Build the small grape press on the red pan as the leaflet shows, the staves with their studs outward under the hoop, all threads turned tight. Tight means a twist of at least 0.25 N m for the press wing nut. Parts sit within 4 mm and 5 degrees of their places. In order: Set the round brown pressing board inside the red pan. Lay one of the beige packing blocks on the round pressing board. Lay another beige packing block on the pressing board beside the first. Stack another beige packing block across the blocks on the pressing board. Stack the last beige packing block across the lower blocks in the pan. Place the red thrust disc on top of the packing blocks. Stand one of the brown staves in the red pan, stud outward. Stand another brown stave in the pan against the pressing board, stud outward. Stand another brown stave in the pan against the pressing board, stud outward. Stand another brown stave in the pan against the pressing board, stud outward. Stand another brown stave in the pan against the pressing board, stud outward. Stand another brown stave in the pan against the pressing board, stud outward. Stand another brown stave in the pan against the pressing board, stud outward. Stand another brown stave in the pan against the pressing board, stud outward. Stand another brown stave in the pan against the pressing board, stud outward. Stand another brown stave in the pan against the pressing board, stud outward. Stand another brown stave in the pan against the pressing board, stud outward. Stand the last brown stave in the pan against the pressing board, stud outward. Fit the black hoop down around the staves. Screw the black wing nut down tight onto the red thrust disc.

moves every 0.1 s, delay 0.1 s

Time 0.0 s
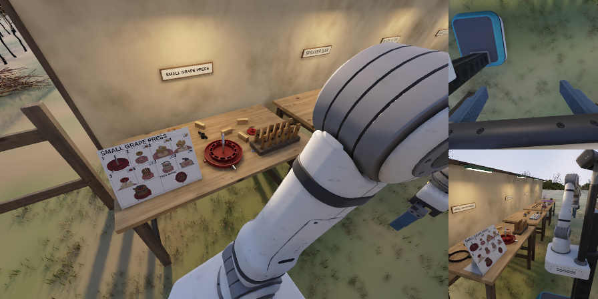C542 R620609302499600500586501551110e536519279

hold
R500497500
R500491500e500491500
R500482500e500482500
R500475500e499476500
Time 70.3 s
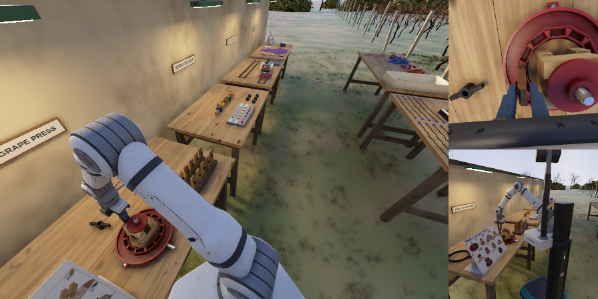C542 R390679335500600500593500463019e446551308

R501481501
R506472505
R513469512500500500505
R525477525
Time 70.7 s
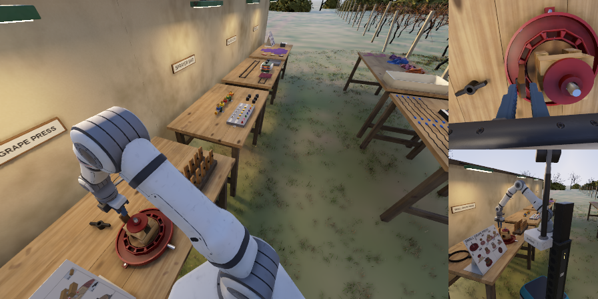C542 R391671337500600500593500463019e449547307

R536487537
R543495544
R545496546
R546498545
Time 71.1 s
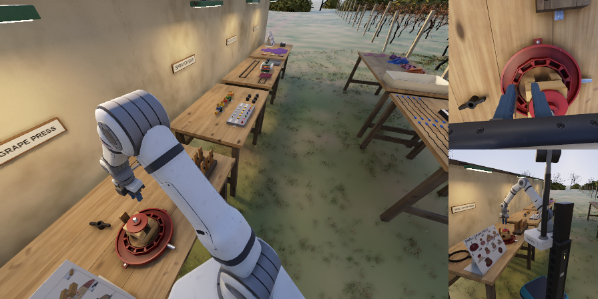C542 R406666352500600500593500463024e459542312

R546497545
R546498546
R544499544
R537505538
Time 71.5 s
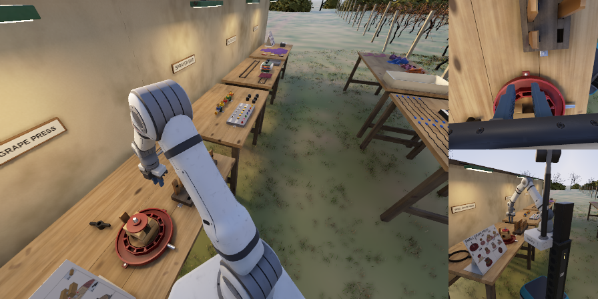C542 R425665371500600500593500463024e469540321

R529512529501500500500
R517518517
R508519507
R502513502
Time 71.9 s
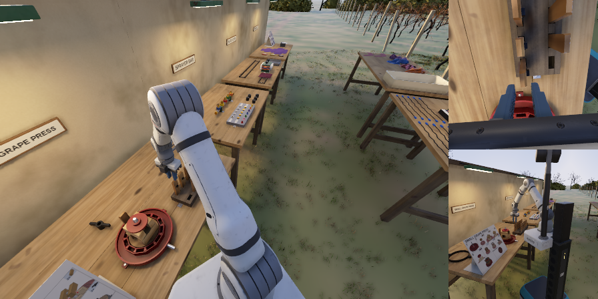C542 R435671381500600500593500463024e473544330

hold
R500500500
hold
hold
hold
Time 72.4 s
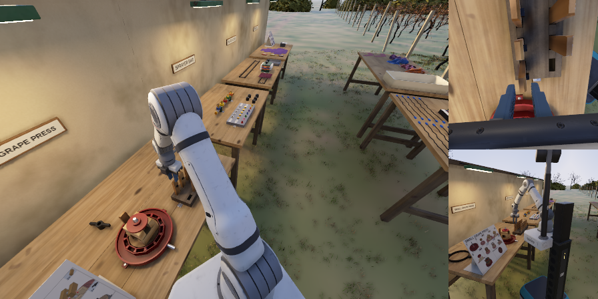C542 R435672381500600500593500463024e473545330

R500509500
R500517500499500499500
R500522501
R499519501
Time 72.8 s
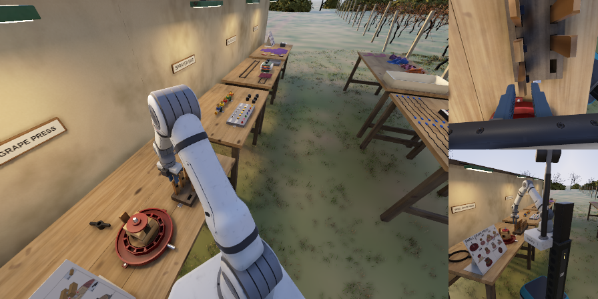C542 R435677381501600499593499463024e472547332

R500511500
hold
hold
R500500500500500500476
R500500500
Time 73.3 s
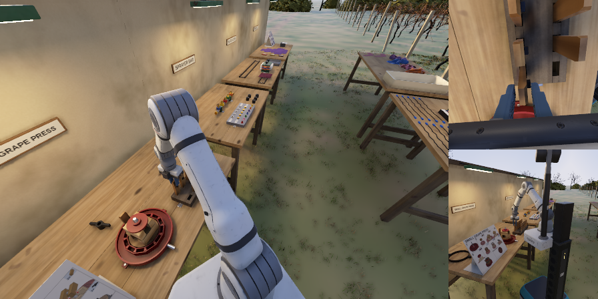C542 R435681381501600499593499463024e470550334

hold
hold
hold
hold
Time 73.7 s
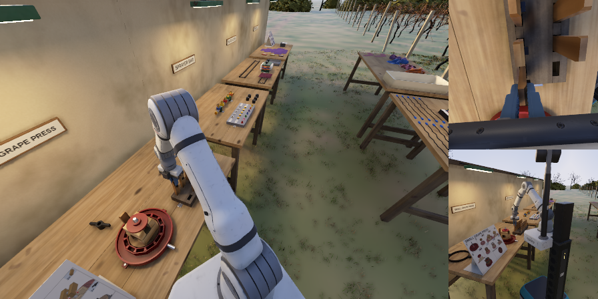C542 R435681381501600499593499463011e470550334

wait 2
R500490499
R500479499
R499464498500498500500
R497456496500493500500
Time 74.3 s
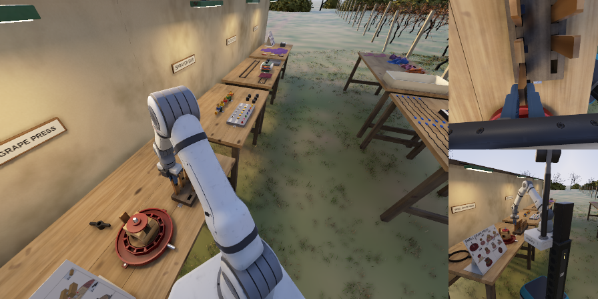C542 R435676381501600499593499463011e471548333

R492461491500483500500
R488474485500473500500
R484484481500465500500
R483488480500462500500
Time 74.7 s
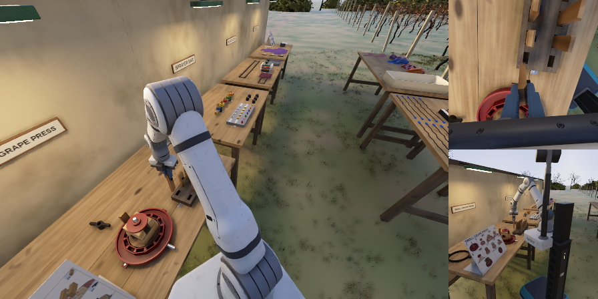C542 R431662377501600500600499491011e474540325

R482488479500460500500
R483489478500460500500
R483489478500460500500
R482488479500461500500
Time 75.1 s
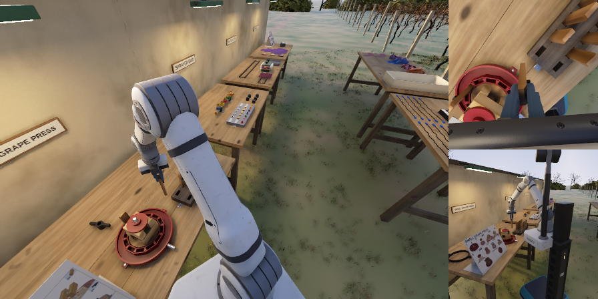C542 R424657368501600500589499546011e473537318

R482488479500461500500
R482488479500460500500
R482489479500460500500
R482489479500460500500
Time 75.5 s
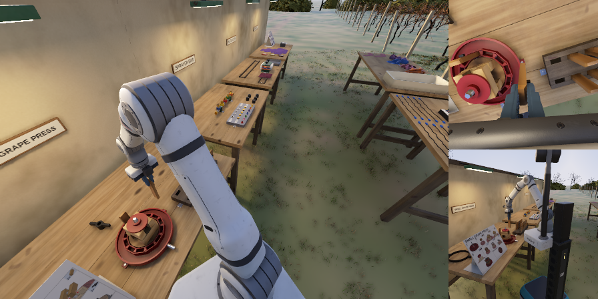C542 R417652360500600500550499586011e471534313

R483489479500460500500
R483488479500460500500
R483488478500461500500
R482488478500461500500
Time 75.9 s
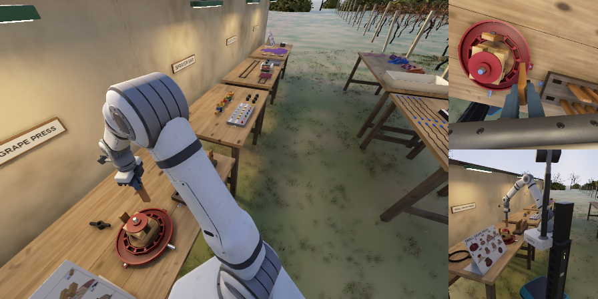C542 R409648351500600501496499600011e470533307

R482489479499460500500
R482488479499460500500
R483489479500460500500
R483489479500460500500
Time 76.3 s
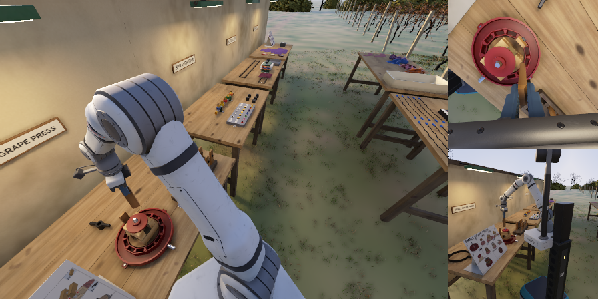C542 R402643342500600500443500582011e468532303

R482490479500460500500
R482491479500461500500
R483492479500461500500
R483492479500461500500
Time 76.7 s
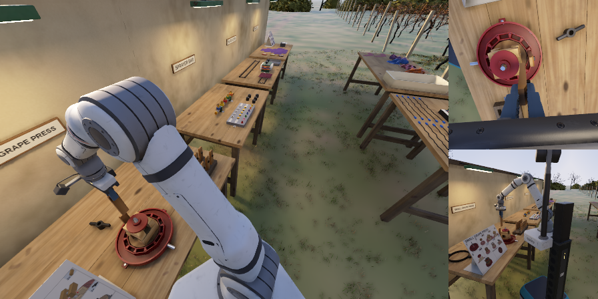C542 R395639333501600500408501539011e466532298

R484496481500464500500
R487502484500470500500
R491511490499480500500
R496516495499489500500
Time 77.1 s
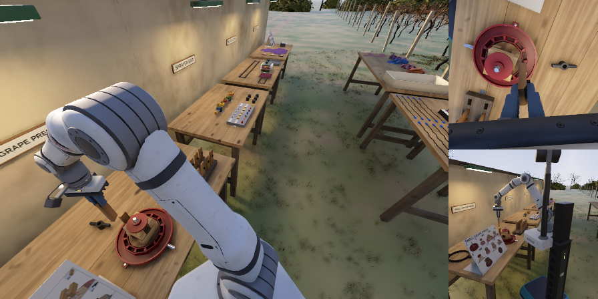C542 R389639326501600500400501492011e464533295

R498512498500496500500
hold
hold
hold
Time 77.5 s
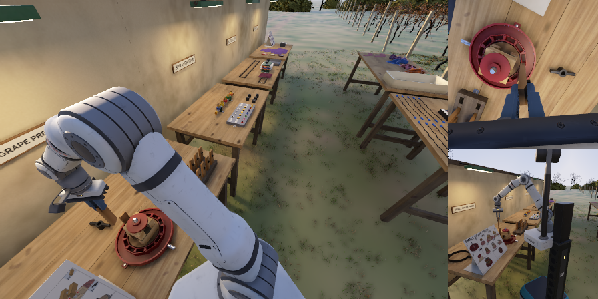C542 R388643325501600500401501486011e461534296

R500509500
R500520500
R500535500
R500545501500500501500
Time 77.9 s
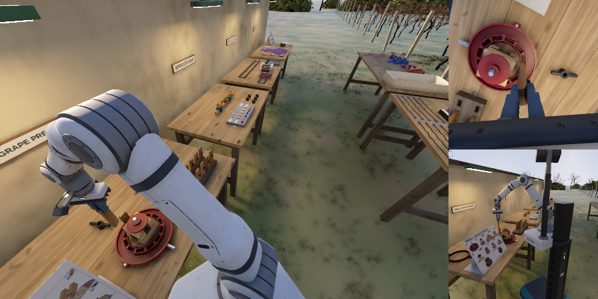C542 R388650325501600500401501486011e458537297

R500551500
R500549500
R500537500
R501525500
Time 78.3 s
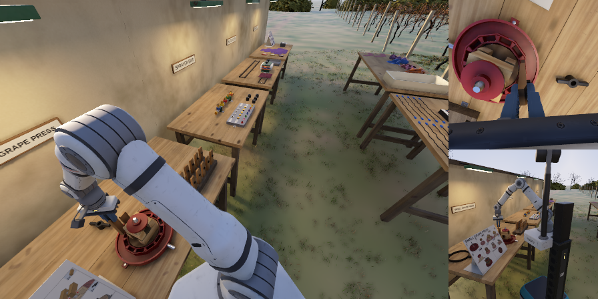C542 R388668325500600500401500486011e451543300

R501517500
R500516500
R500516500
R500515500
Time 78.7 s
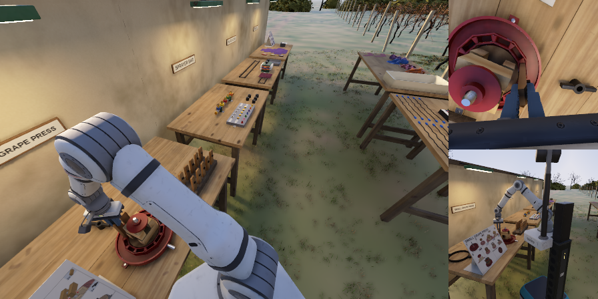C542 R388676325500600500401500486011e447548302

R500509500
hold
hold
R500501500500500500510
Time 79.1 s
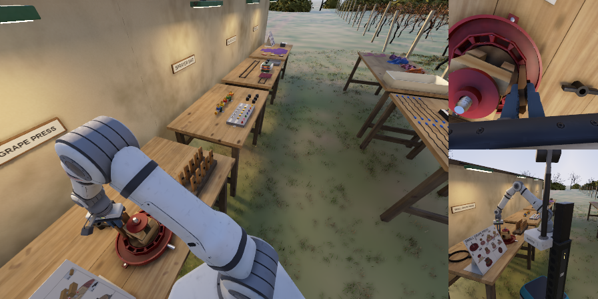C542 R388679326500600500401500486011e445550303

R500501500500500500508
hold
hold
hold
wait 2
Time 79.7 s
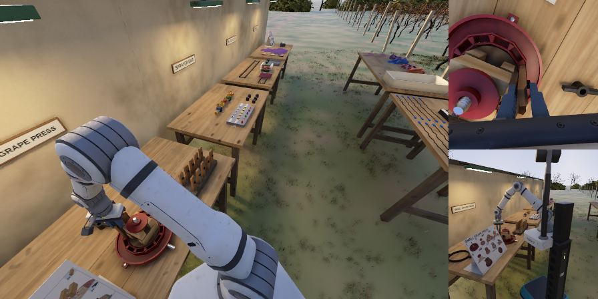C542 R388679325500600500401500486019e445550303

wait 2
R500491500
R502480501
R507469505500501500500
R515465512500503500505
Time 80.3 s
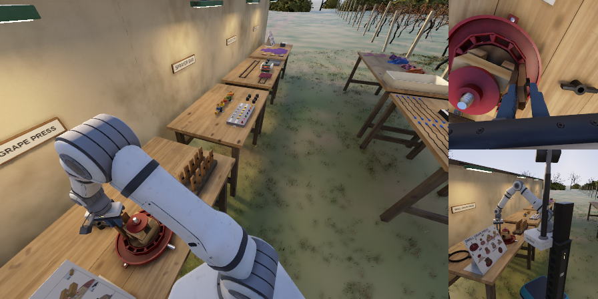C542 R388675326500600500401500486019e447548302

R528472525500506500500
R541483536500509500500
R548493543500510500500
R549497544500510500500
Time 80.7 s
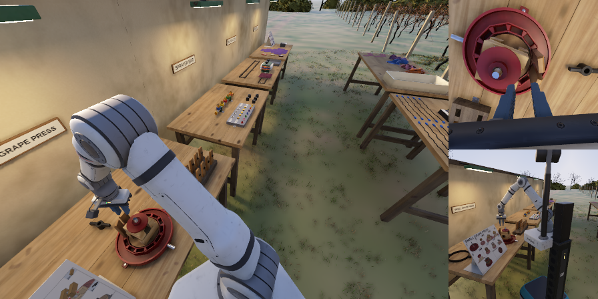C542 R399664335500600500400500494024e457540304

R549499544500510499500
R549500544500511499500
R550500544501511499500
R550500544501511500500
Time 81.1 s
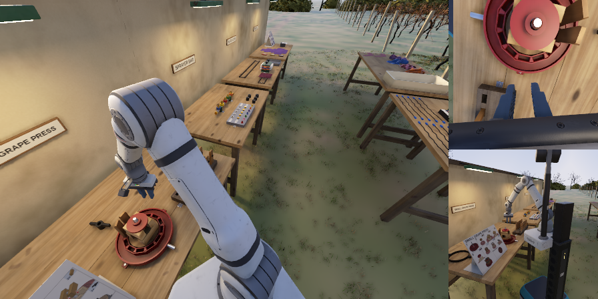C542 R419664353500600499400500509024e468536313

R550499544501510500500
R549499544500510500500
R549500544500511499500
R548501542501511499500
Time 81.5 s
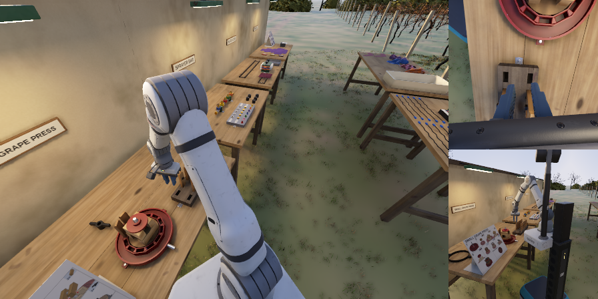C542 R439663371499600500403499524024e478536321

R540508535501509499500
R530516527501506500500
R517522516500503500500
R507521507
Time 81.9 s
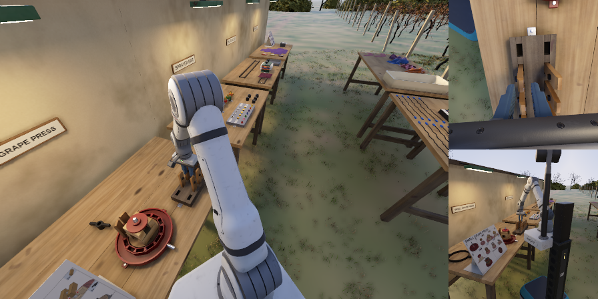C542 R456667385500600500407500536024e485538330

R501513501
hold
R500500500
hold
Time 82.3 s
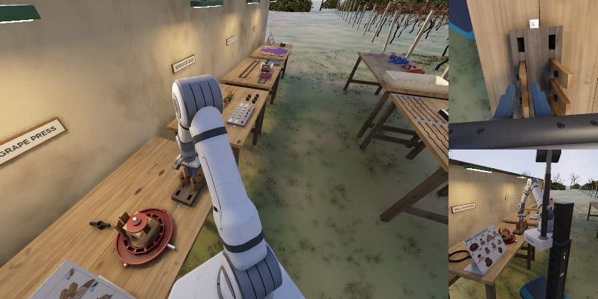C542 R458672387500600500407500537024e485542334

R500501500
R500509499
R500517499500501499500
R499521500
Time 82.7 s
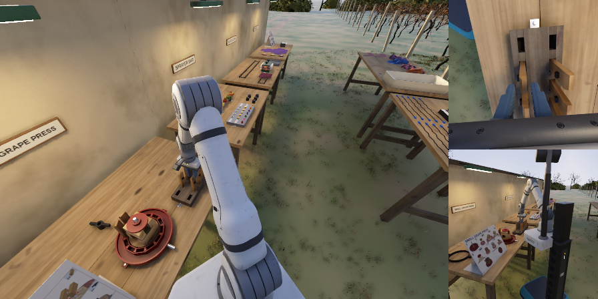C542 R458675387500600500407500537024e484542335

R499518501
R500511500
hold
hold
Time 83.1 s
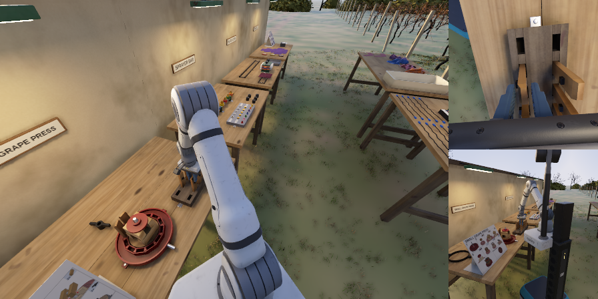C542 R458681387501600500407501538024e482546338

R500500499500500500476
hold
hold
hold
hold
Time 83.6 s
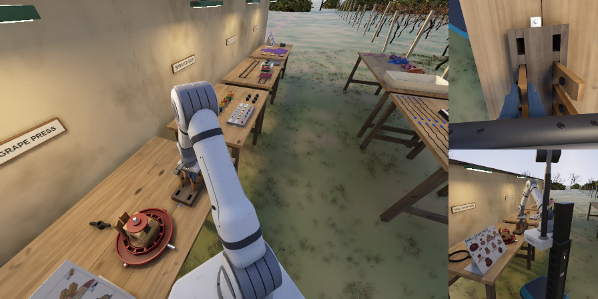C542 R458681387501600500407500538011e482547338

hold
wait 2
R500490500
R500479500
R498464497500502500500
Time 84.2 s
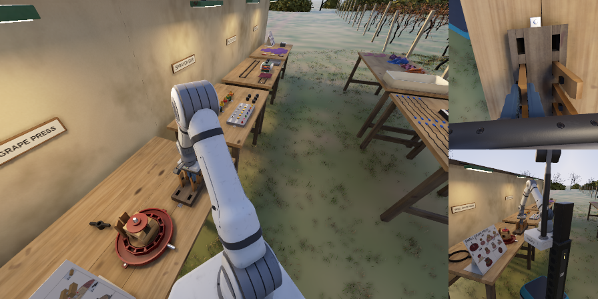C542 R458679387501600500407501538011e482546337

R494455493500505500500
R485458483500514500500
R476468473500522500500
R468476465500529500500
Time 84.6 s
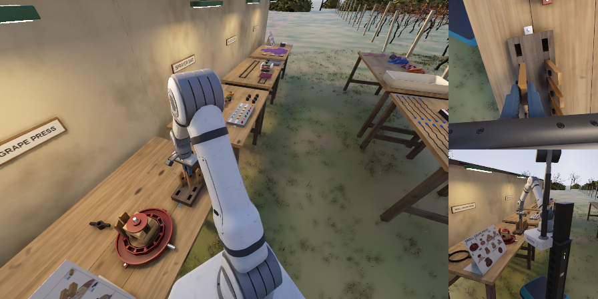C542 R453663383501600500413500550011e485537328

R465479463500531501500
R464480461499533501500
R465480461499533501500
R464480461499533500500
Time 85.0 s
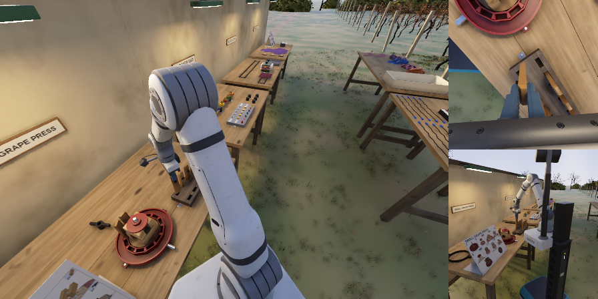C542 R439654367500600500443500582011e482531316

R464480461500533500500
R464480462500533500500
R464480462499533501500
R464481461499533501500
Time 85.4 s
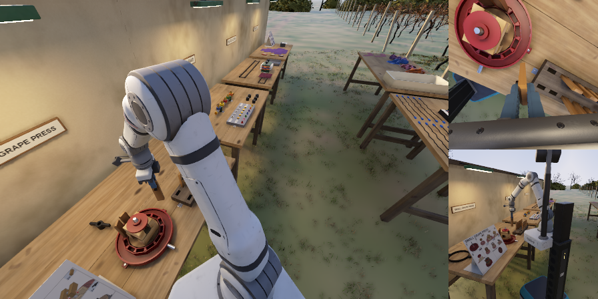C542 R424646352501600501486499599011e479528305

R464481461499533501500
R465482461500533500500
R464484461500534500500
R464490461499534500500
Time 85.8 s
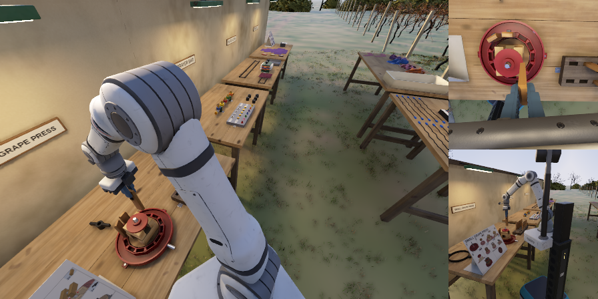C542 R410638336501600501532499595011e476527297

R464496461499533501500
R467503465499531501500
R472508470500526501500
R481514480500517500500
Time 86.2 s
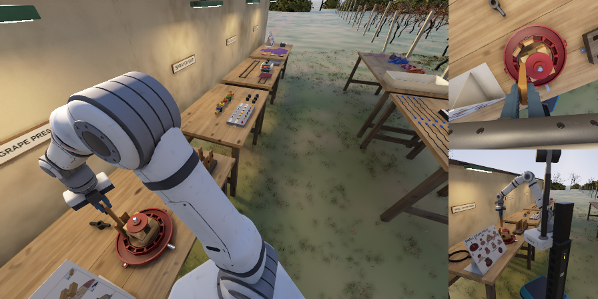C542 R396637320501600500571499571011e470528292

R490517490500509500500
R497512497499504500500
hold
hold
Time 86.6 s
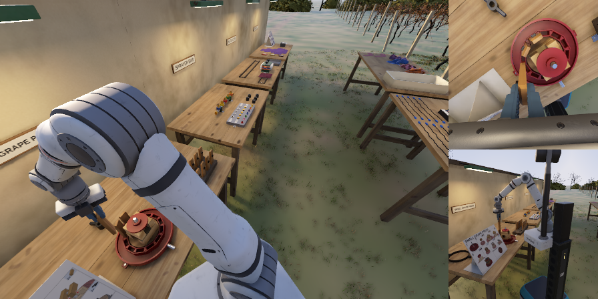C542 R392643316501600500579499561011e464531291

hold
R501509500
R501520500
R501535500
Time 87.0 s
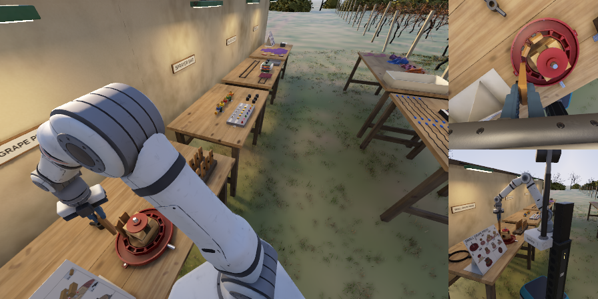C542 R392645316501600499579500562011e464532292

R500546500
R500552500
R500548500
R500536500
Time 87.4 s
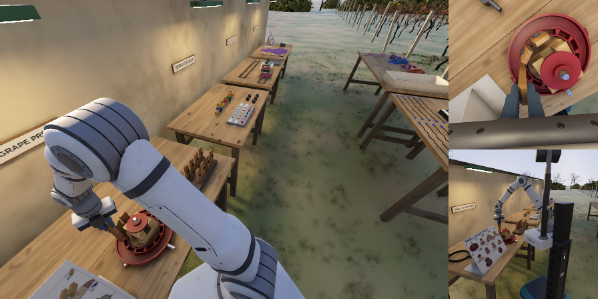C542 R392664316501600499579499562011e456538294

R501524500
R501517500
R500516500
R500516500
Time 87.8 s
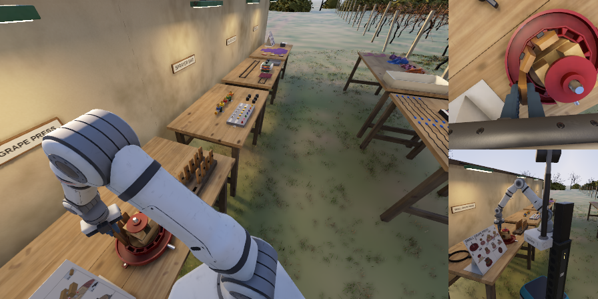C542 R392674316501600499579500562011e449543297

R500515500
R501509500
hold
R500501500
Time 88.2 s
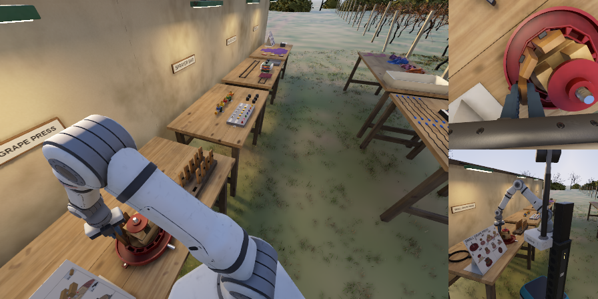C542 R392679316501600499579500562011e446546298

R500501500
R500501500500500500510
R501501500500500500508
hold
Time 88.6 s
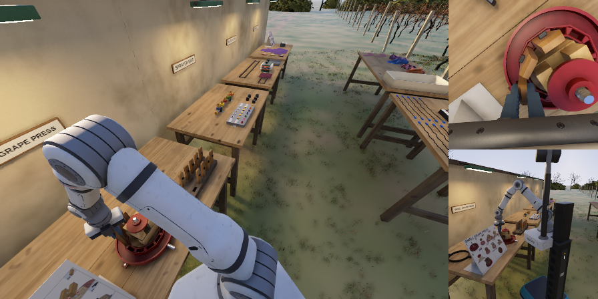C542 R392679316501600499579500562013e446546298

hold
hold
hold
hold
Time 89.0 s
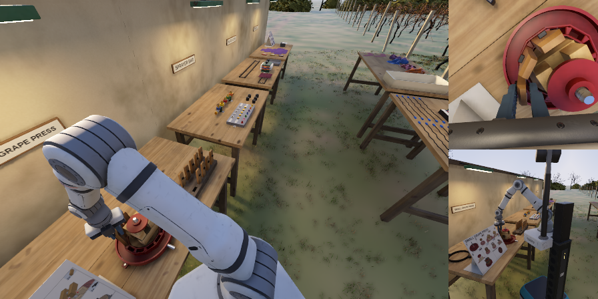C542 R392679316501600499579500562019e446547298

hold
hold
hold
R500492500
